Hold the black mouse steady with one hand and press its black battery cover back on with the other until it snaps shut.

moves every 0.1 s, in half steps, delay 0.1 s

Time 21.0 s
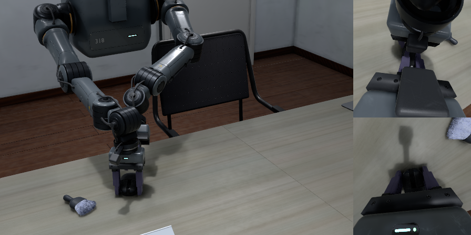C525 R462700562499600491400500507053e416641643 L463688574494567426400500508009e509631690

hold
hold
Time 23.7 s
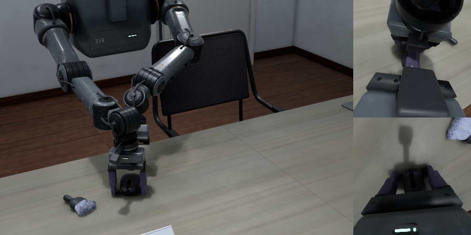C525 R462700562499600491400500507075e416640643 L463688574494567426400500508000e509632690

R499476502 L511484517500500500540
R500456500499500497500 L521470531500500500540e552488511
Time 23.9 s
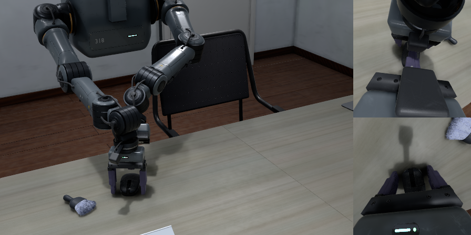C525 R462698562499600491400500507075e416641643 L464686576494567426400500508000e512632690

R497436501495500496500 L529456543500500500540
R489428507488500493500 L533448550500500500540
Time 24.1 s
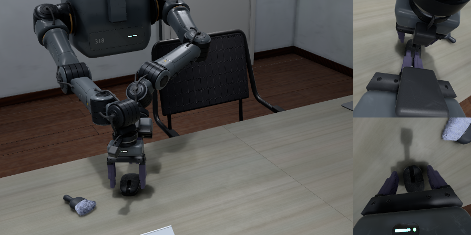C525 R462691562501599489400502507075e415644644 L467681581494567426400500508023e519630692

R481432512478500490500 L534446553500500500540
R473438516475500487500 L533448555500500500537
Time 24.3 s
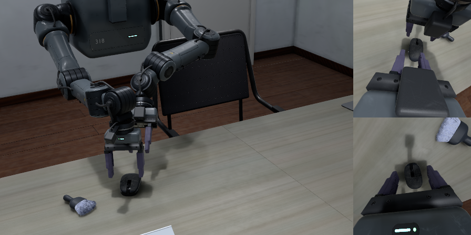C525 R460683563505598481400506506075e414651647 L471676587494567426400500508052e527629695

R473440516473500486500 L534448553e555478525
R479446511475500487500 L530452545e546476521
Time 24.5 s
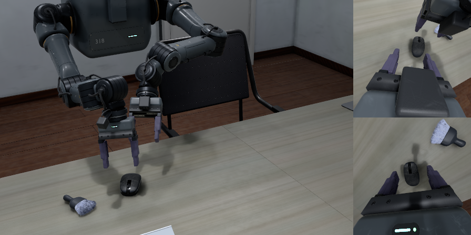C525 R457676565510595471401512505075e413659652 L474670593494566425400500508075e533627698

R484458509481500489500 L524462534e530490517
R487474506489500494500 L514476520e517494511
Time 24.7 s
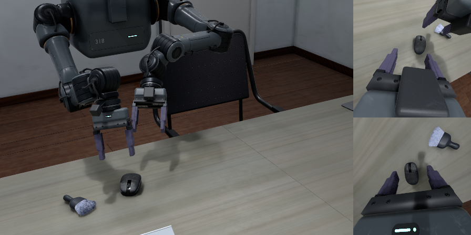C525 R455672566514593465401516505075e413661653 L477666596494566425400500508075e535626699

R495490502496500499500 L505492508e505496504
L502498501
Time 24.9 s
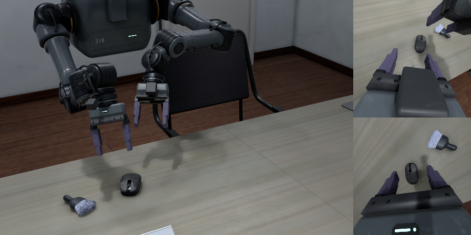C525 R454670566515591462402518504075e412663655 L478664598494567426400500508075e538625701

hold
hold
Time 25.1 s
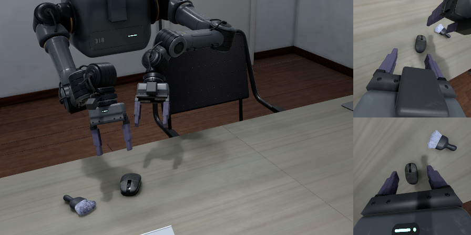C525 R454670566515591462402518504075e412663655 L478664598494567426400500508075e538625701

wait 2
R502500501
hold
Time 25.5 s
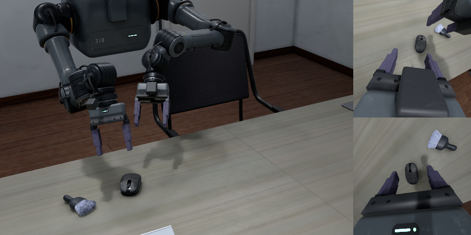C525 R454670566515591462402518504075e412663655 L478664598494567426400500508075e538625701

hold
hold
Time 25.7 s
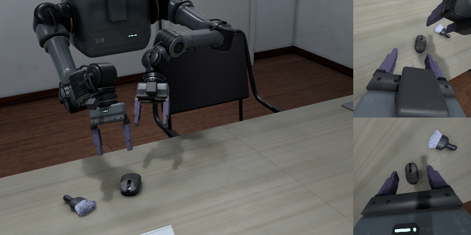C525 R455670566515591462402518504075e412663655 L478664598494567426400500508075e538625701

hold
hold
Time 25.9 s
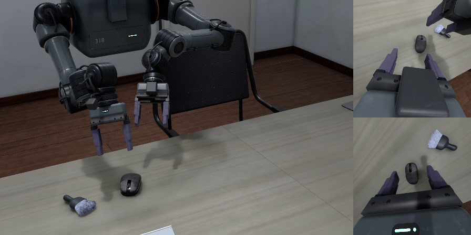C525 R455670566515591462402518504075e412663655 L478664598494567426400500508075e538625701

hold
hold
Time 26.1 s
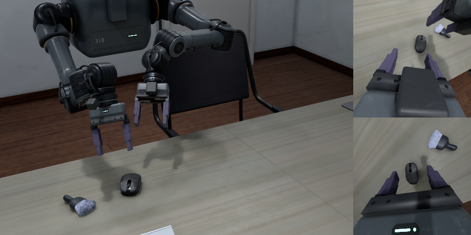C525 R455670566515591462402518504075e412663655 L478664598494567426400500508075e538625701

hold
hold
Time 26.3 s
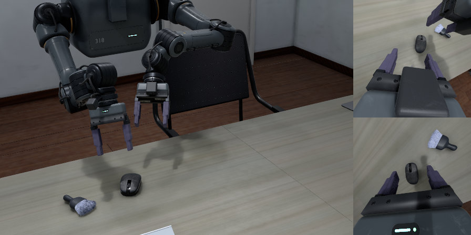C525 R455670566515591462402518504075e412663655 L478664598494567426400500508075e538625701

done
